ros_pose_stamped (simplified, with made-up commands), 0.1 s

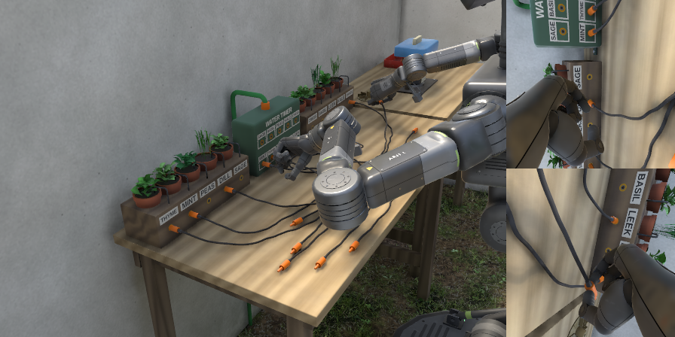R 525 -489 869, 33 -66 -68, 77 60 -20, 3, tips 18 33 106, 18 58 108, 7 45 63, -10 43 57, -22 42 51. L 504 253 901, 35 57 -74, -84 55 3, 11, tips 17 -29 107, 18 -65 108, 6 -44 74, -10 -40 65, -21 -39 59. Base. Camera -141 1270 1524, 53 -73 -44, -83 -56 -6
right_pose: {position: {x: 0.5254, y: -0.4888, z: 0.8689}, orientation: {x: 0.365, y: 0.840, z: -0.256, w: 0.308}}
right_gripper: {position: 0.0033}
right_thumb: {thumb_x: 0.0179, thumb_y: 0.0333, thumb_z: 0.1065}
right_index: {index_x: 0.0183, index_y: 0.0581, index_z: 0.1079}
right_middle: {middle_x: 0.0067, middle_y: 0.0451, middle_z: 0.0632}
right_ring: {ring_x: -0.0099, ring_y: 0.0431, ring_z: 0.0566}
right_little: {little_x: -0.0219, little_y: 0.0418, little_z: 0.0509}
left_pose: {position: {x: 0.5042, y: 0.2528, z: 0.9008}, orientation: {x: -0.440, y: 0.823, z: 0.182, w: 0.311}}
left_gripper: {position: 0.0105}
left_thumb: {thumb_x: 0.0174, thumb_y: -0.0289, thumb_z: 0.1074}
left_index: {index_x: 0.0176, index_y: -0.0651, index_z: 0.1076}
left_middle: {middle_x: 0.0059, middle_y: -0.0438, middle_z: 0.0737}
left_ring: {ring_x: -0.0096, ring_y: -0.0401, ring_z: 0.0651}
left_little: {little_x: -0.0212, little_y: -0.0390, little_z: 0.0589}
base: {forward: 0.0000, left: 0.0000, turn_left: 0.000}

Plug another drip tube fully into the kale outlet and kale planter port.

right_pose: {position: {x: 0.5256, y: -0.4887, z: 0.8688}, orientation: {x: 0.365, y: 0.840, z: -0.256, w: 0.308}}
right_gripper: {position: 0.0000}
right_thumb: {thumb_x: 0.0180, thumb_y: 0.0366, thumb_z: 0.1052}
right_index: {index_x: 0.0188, index_y: 0.0541, index_z: 0.1059}
right_middle: {middle_x: 0.0067, middle_y: 0.0451, middle_z: 0.0633}
right_ring: {ring_x: -0.0099, ring_y: 0.0431, ring_z: 0.0567}
right_little: {little_x: -0.0214, little_y: 0.0411, little_z: 0.0511}
left_pose: {position: {x: 0.4790, y: 0.2701, z: 0.8888}, orientation: {x: -0.511, y: 0.779, z: 0.206, w: 0.298}}
left_gripper: {position: 0.0113}
left_thumb: {thumb_x: 0.0173, thumb_y: -0.0284, thumb_z: 0.1063}
left_index: {index_x: 0.0172, index_y: -0.0657, index_z: 0.1076}
left_middle: {middle_x: 0.0058, middle_y: -0.0438, middle_z: 0.0743}
left_little: {little_x: -0.0212, little_y: -0.0390, little_z: 0.0598}
base: {forward: 0.0001, left: 0.0000, turn_left: 0.000}
